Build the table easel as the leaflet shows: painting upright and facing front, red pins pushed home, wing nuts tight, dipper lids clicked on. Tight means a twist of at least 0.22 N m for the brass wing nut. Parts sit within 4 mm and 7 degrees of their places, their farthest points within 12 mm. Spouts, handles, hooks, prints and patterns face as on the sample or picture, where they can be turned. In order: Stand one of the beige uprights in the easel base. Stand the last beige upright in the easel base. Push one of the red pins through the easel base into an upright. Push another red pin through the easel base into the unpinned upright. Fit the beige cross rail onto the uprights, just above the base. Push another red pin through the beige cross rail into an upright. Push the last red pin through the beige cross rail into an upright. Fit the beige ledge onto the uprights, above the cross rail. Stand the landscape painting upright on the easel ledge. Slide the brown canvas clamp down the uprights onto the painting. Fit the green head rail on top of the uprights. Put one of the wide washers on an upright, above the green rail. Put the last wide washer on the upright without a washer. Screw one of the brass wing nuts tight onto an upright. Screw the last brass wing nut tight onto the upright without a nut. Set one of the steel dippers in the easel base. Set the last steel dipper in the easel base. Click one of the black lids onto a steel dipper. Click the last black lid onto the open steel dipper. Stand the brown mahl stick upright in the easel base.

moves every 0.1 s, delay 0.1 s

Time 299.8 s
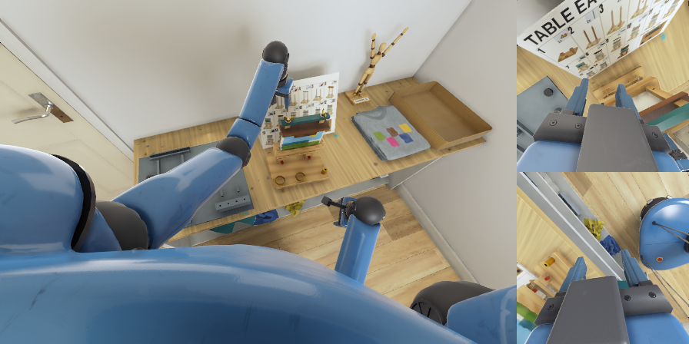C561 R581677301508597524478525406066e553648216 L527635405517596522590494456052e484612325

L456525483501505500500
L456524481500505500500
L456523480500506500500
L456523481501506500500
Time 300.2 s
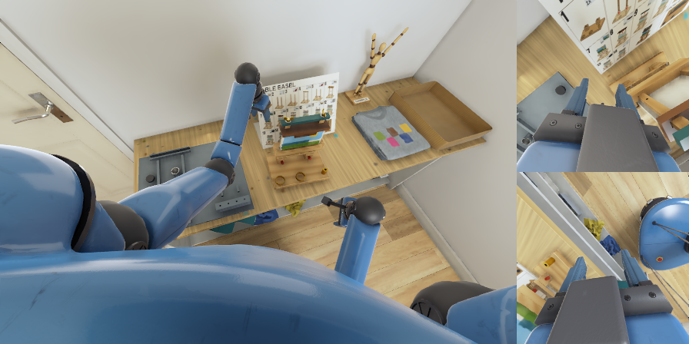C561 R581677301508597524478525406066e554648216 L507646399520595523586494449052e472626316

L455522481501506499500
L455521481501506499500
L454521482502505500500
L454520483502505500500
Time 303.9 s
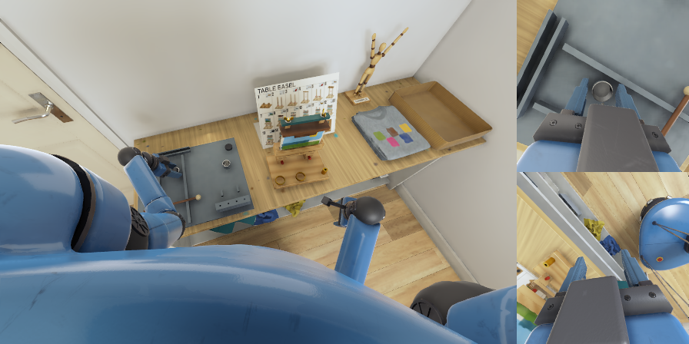C561 R581677301508597524478525406066e554648216 L406696359534591525559500419050e435645281

L500499500500500500464
hold
L500499500
L500494500
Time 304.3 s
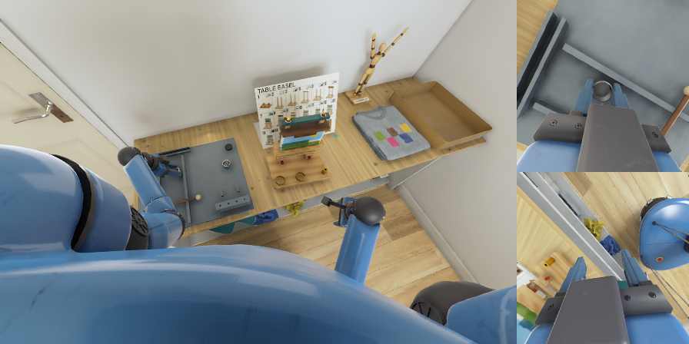C561 R581677301508597524478525406066e554648216 L406696359534591525559500419035e435645281

L501487499
L504478499
L510473499500499500500
L526480499500498500500
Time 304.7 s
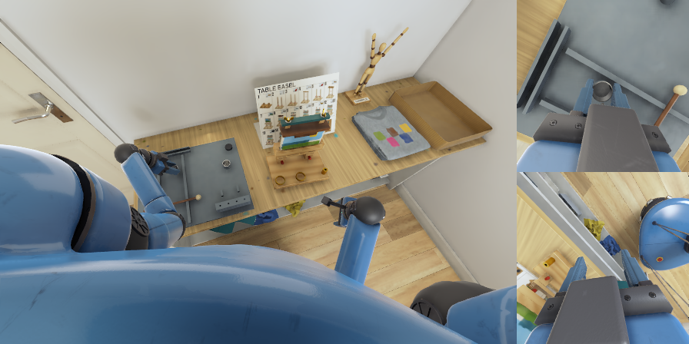C561 R581677301508597524478525406066e554648216 L407689359534591525559501419035e435645281

L543492497499497500500
L551501496499497500500
L552503496500497500500
L551503496500497500500
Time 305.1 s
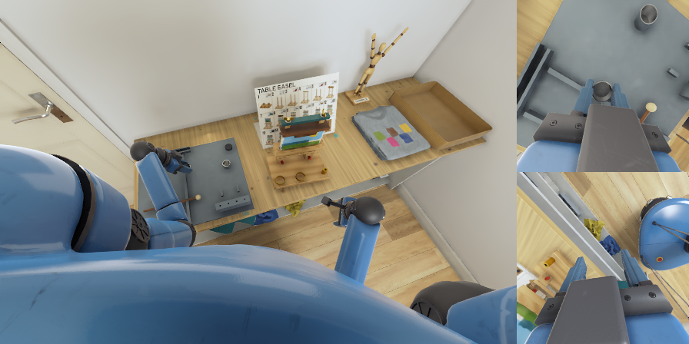C561 R581677301508597524478525406066e554648216 L425686358532591526563500422035e443648275

L551501497499497500500
L551499497499497500500
L551497498500497500500
L552497498500497499500
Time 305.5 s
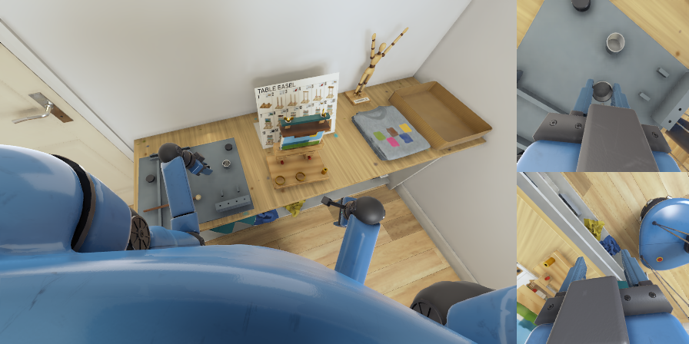C561 R581677301508597524478525406066e554648216 L448686356530592526566500425035e451650266

L552498497500497499500
L551499496500497499500
L551500495500497499500
L551501494500497499500
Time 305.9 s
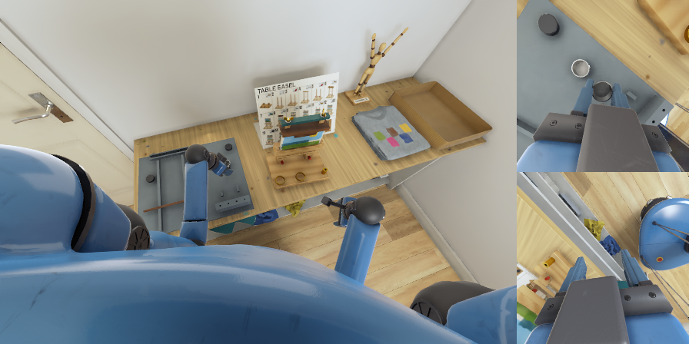C561 R581677301508597524478525406066e554648216 L471685355529592528570500429035e454650261

L551502493500497499500
L551502493501497499500
L551501493501497499500
L551500494500498499500
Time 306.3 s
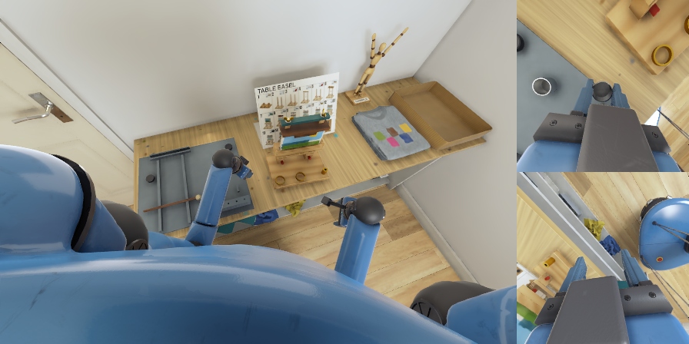C561 R581677301508597524478525406066e554648216 L494686352528591530574500432035e455650260

L551498495500498499500
L551495496501497500500
L550494495501497500500
L545498495501497499500
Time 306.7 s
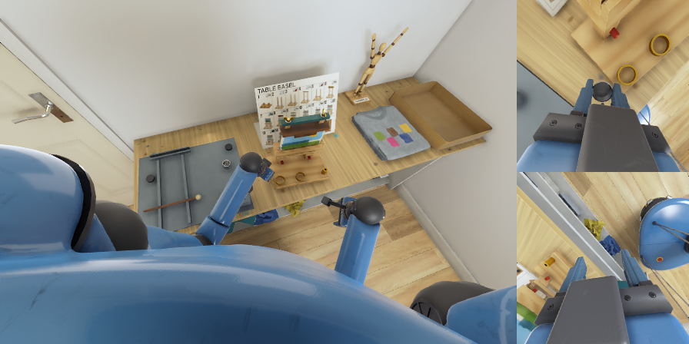C561 R581677301508597524478525406066e554648216 L517685350526591532576501436035e459650264

L538504496500498499500
L523509497500499500500
L509511498
L502508499
